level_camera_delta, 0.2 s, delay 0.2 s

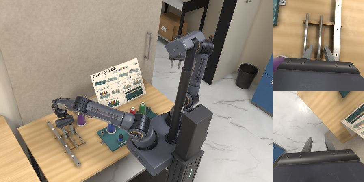R 367 1155 1685, 0 100 0, -100 0 3, 43. L -356 1414 1202, 29 88 -38, -79 0 -61, 40. Base. Camera 1436, 4 64 77, 100 -7 0

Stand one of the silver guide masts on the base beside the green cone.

L500500500500500500460 B500500500
